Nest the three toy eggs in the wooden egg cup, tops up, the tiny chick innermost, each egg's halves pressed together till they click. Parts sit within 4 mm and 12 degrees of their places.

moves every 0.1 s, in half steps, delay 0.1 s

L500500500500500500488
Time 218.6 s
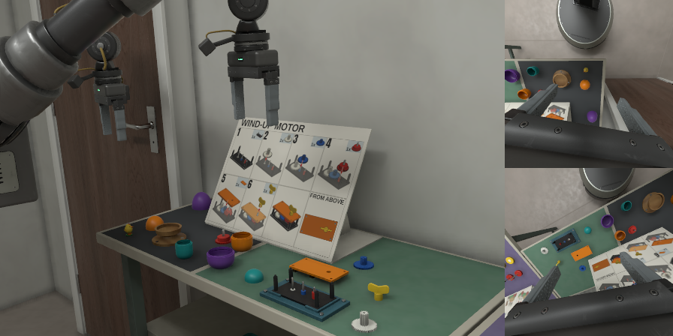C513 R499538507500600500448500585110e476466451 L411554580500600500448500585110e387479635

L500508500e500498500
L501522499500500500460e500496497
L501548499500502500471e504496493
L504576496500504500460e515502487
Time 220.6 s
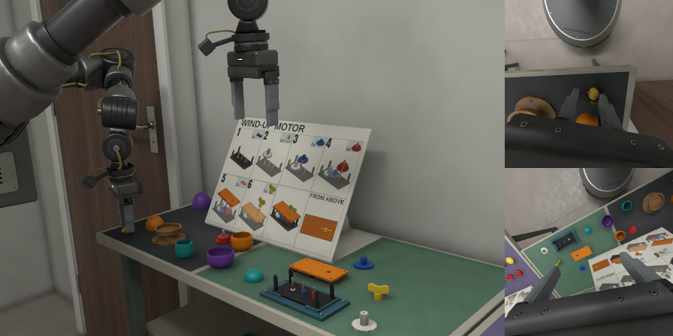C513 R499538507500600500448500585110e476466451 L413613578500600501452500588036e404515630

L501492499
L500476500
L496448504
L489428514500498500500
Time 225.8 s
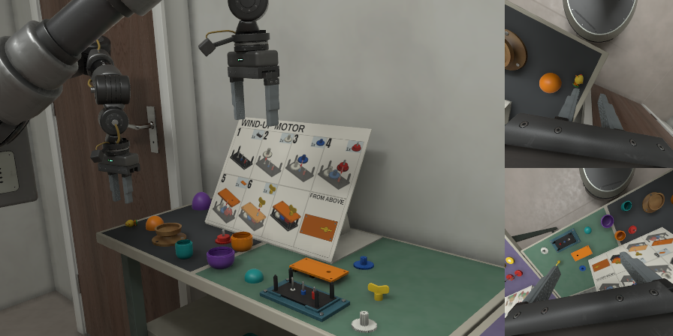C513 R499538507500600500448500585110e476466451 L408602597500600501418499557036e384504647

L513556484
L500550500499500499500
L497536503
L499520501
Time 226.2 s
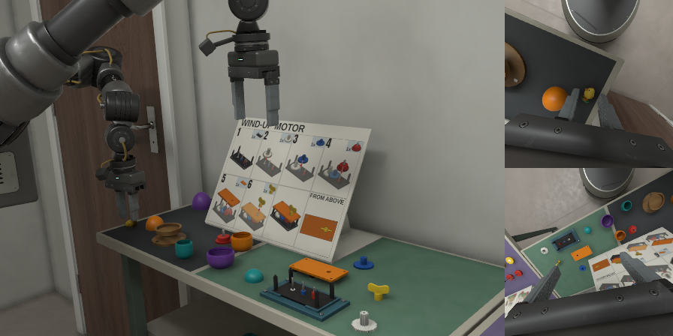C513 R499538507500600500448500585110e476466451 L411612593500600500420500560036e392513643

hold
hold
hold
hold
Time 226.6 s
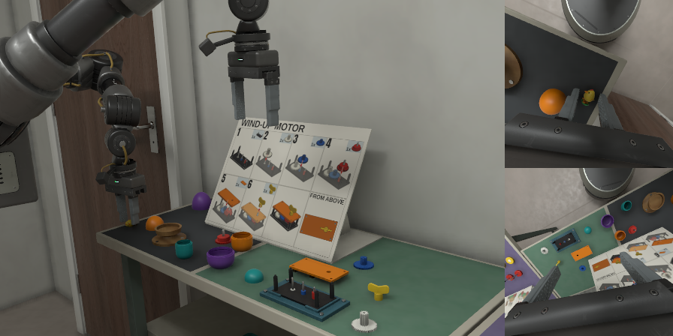C513 R499538507500600500448500585110e476466451 L411613593500600500420500560036e391516643

L500500500500500500480
hold
hold
hold
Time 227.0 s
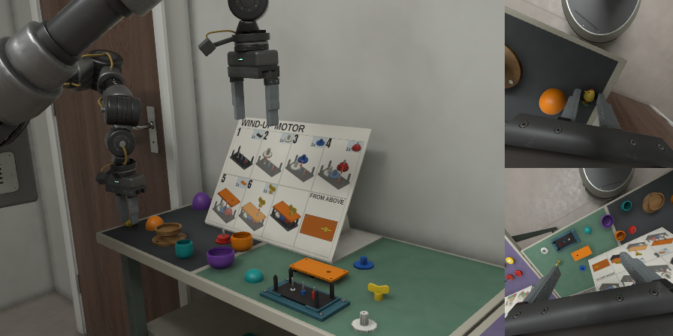C513 R499538507500600500448500585110e476466451 L411613593500600500420500560030e392516643

hold
L500500500500500500497
L500494500
L500484500
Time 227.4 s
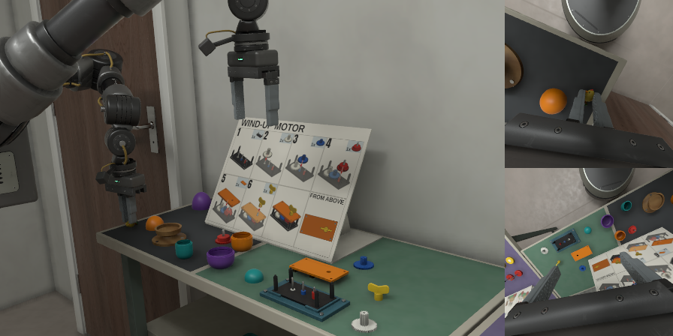C513 R499538507500600500448500585110e476466451 L411613593500600500420500560014e392515643

L501462499
L506432494
L518424476
L541434447e541442453
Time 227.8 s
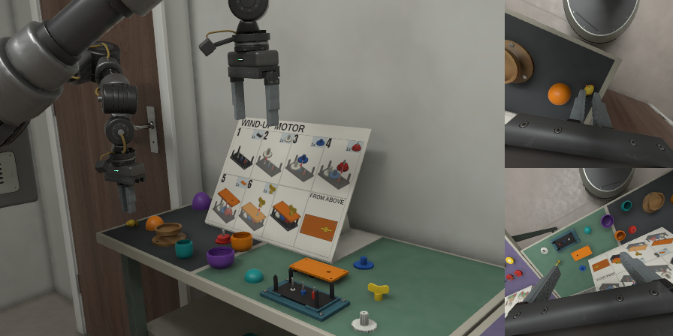C513 R499538508500600500448500585110e476466451 L412604592500600500420500560013e391510643

L560460424500498500505e566464427
L571480410e576482414
L573496409499498501500e573498412
L571500410499498501497
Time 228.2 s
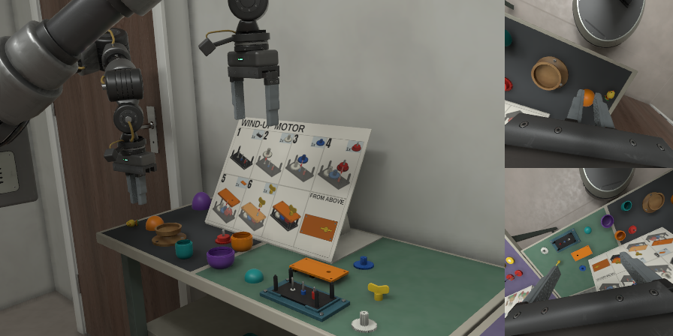C513 R499538507500600500448500585110e476466451 L422596580501600500419500559018e402501630

L573500409500498500500
L571498407
L573500406499496499500
L573500409
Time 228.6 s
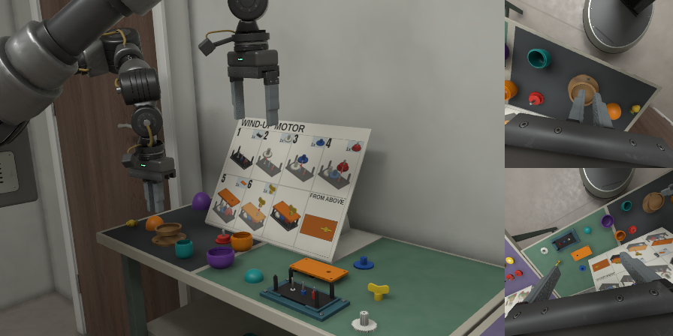C513 R499538507500600500448500585110e476466451 L438596559499600500419499558015e414502612

L571500413
L563500419501498499500
L550500434
L536500454
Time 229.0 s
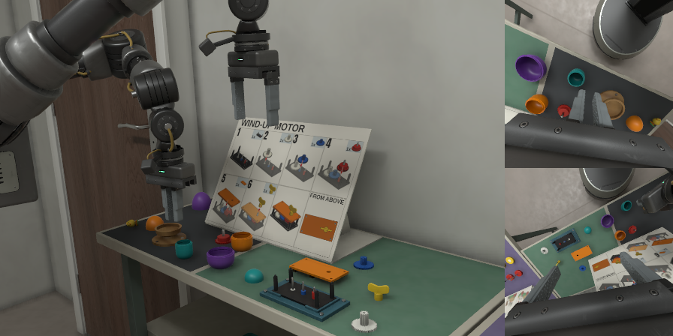C513 R499538507500600500448500585110e476466451 L451597542499600500417499556015e422504592

L521500476
L508500491499500499500
hold
hold
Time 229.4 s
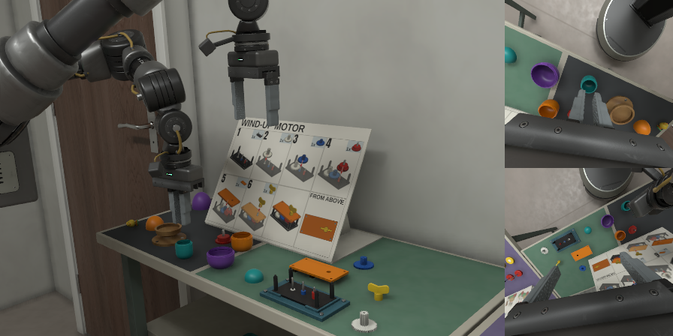C513 R499538507500600500448500585110e476466451 L455597537500600500417499556015e423505584

hold
L493500507501500499505
L482500521503500497509
L465502541507502496500
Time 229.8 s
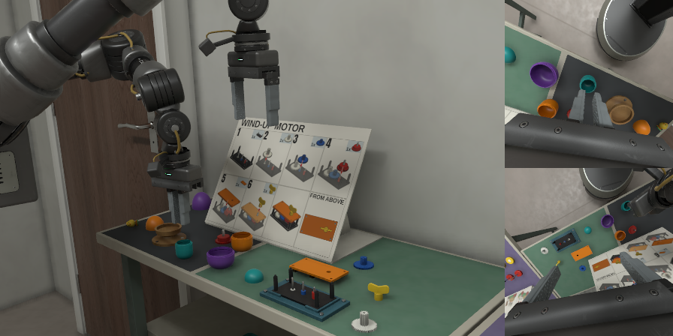C513 R499538507500600500448500585110e476466451 L454597538500600501417500556015e423504585

L448504561510504493508
L436506574511504491500
L429506584514504491505e478464554
L424508588515504490500e476458547
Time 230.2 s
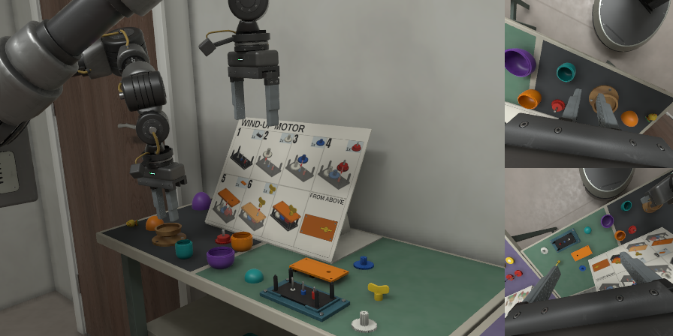C513 R499538507500600500448500585110e476466451 L444598550506600507419501558033e421503595

L424506588515504490504e476468544
L423506587514504491500e478486548
L424506588514504491500e479490544
L424506588515504490500
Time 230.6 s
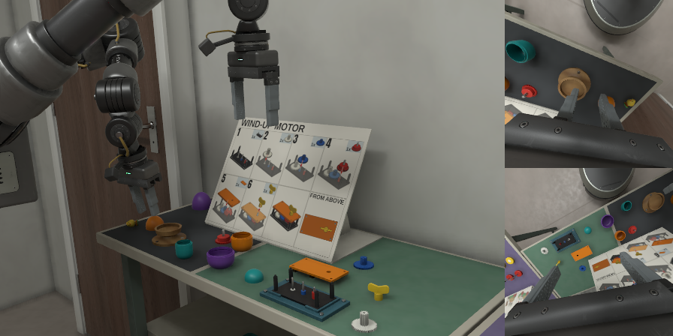C513 R499538507500600500448500585110e476466451 L429599568513598517420501561037e416497604

L426506587515506490500e486486520
L431504578514504491500e490480510
L440504570511504491500e493488507
L455504551508502494500
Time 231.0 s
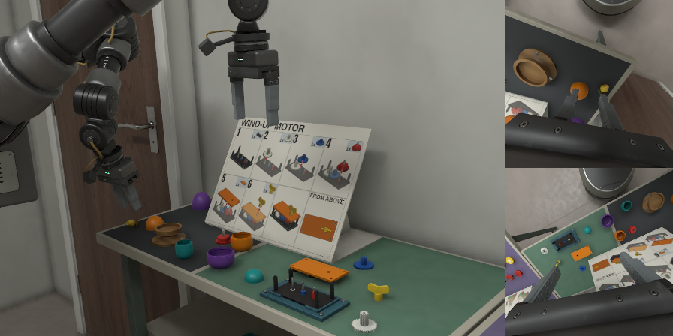C513 R499538507500600500448500585110e476466451 L415600585521594525422500563037e413494610

L471502533506502497500
L487502516
hold
hold
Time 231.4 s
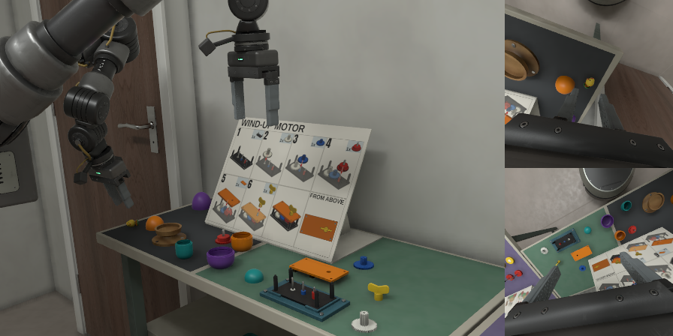C513 R499538507500600500448500585110e476466451 L410601591524593528423500564037e413494611

hold
L501510501500500500496
L504524507
L507544513
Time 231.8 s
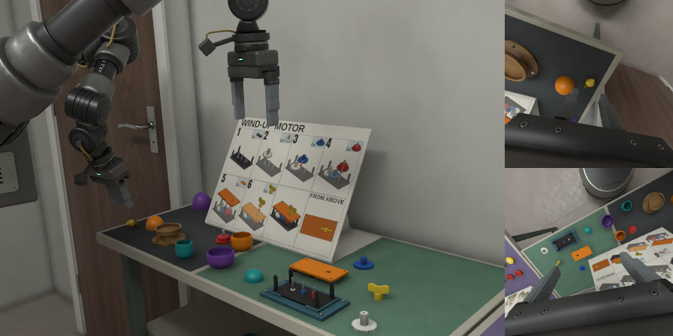C513 R499538507500600500448500585110e476466451 L410602591523593528423500564036e413495611

L510558515
L510554515
L509540511
L504528507
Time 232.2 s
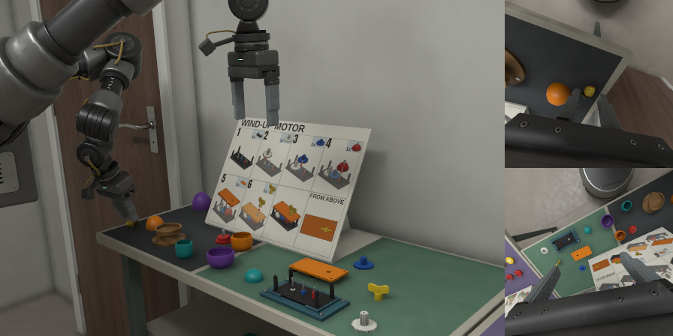C513 R499538507500600500448500585110e476466451 L412612594523593528423500564033e413506616

L501520504
L501512501
hold
hold
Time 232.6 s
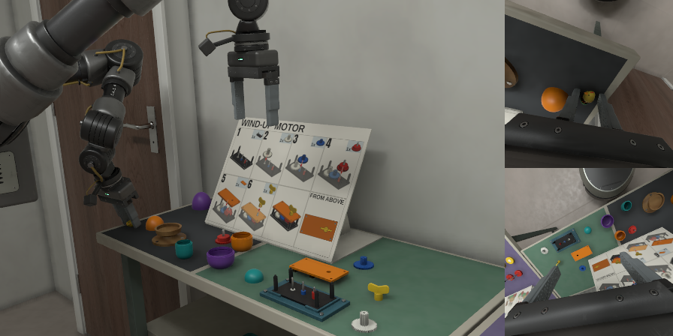C513 R499538507500600500448500585110e476466451 L413616595523593528423500564033e412511618

L500500500500500500481
hold
hold
hold
hold
